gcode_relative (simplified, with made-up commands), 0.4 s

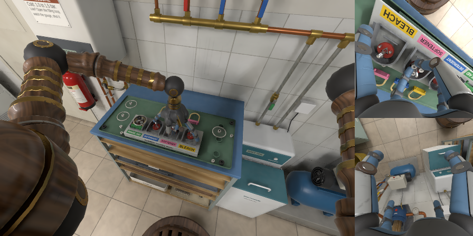R 516 -705 259, 0 0 -100, 84 54 0, 195, tips 0 -110 179, 109 0 179, 0 109 179, -109 0 179. L 560 188 68, -1 0 -100, -98 18 1, 12, tips 0 16 178, 130 0 170, -1 -16 179, -129 0 170. Base. Camera 112 24 706, 63 21 -75, 32 -95 0

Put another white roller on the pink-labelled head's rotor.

T2 G91 G1 X0.0 Y0.0 Z0.0 A0.0 B0.0 C0.0 S12.5
T2 M100 (thumb) 0.0 3.8 1.4
T2 M100 (middle) 1.1 -5.3 2.2
